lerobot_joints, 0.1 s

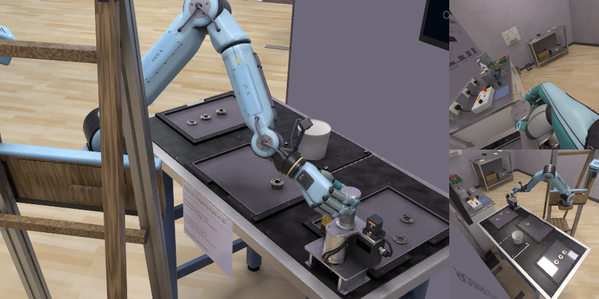R joints 59 38 -54 123 -7 -32 109, 59 -714 231, 23 -84 -49, -97 -25 -3, 28, tips 14 25 124, 21 66 125, 4 70 125, -13 67 121, -28 65 110. Torso joints 699. Camera -1079 -591 1014, 85 14 -51, 16 -99 1
{"j1.pos": 59.0, "j2.pos": 37.7, "j3.pos": -53.7, "j4.pos": 122.6, "j5.pos": -6.9, "j6.pos": -31.7, "j7.pos": 109.2, "grip.pos": 30, "thumb_x.pos": 13.8, "thumb_y.pos": 24.6, "thumb_z.pos": 124.1, "index_x.pos": 21.1, "index_y.pos": 66.4, "index_z.pos": 125.2, "middle_x.pos": 3.5, "middle_y.pos": 69.6, "middle_z.pos": 124.9, "ring_x.pos": -12.8, "ring_y.pos": 67.3, "ring_z.pos": 121.4, "little_x.pos": -27.6, "little_y.pos": 65.2, "little_z.pos": 109.7, "t1.pos": 698.6}

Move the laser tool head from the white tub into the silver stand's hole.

{"j1.pos": 59.3, "j2.pos": 38.2, "j3.pos": -53.4, "j4.pos": 122.9, "j5.pos": -6.5, "j6.pos": -32.6, "j7.pos": 109.4, "grip.pos": 14, "thumb_x.pos": 21.0, "thumb_y.pos": 53.9, "thumb_z.pos": 113.9, "index_x.pos": 20.9, "index_y.pos": 51.6, "index_z.pos": 120.2, "middle_x.pos": 3.8, "middle_y.pos": 62.4, "middle_z.pos": 122.8, "ring_x.pos": -12.0, "ring_y.pos": 62.2, "ring_z.pos": 120.4, "little_x.pos": -27.6, "little_y.pos": 65.1, "little_z.pos": 109.7, "t1.pos": 698.8}
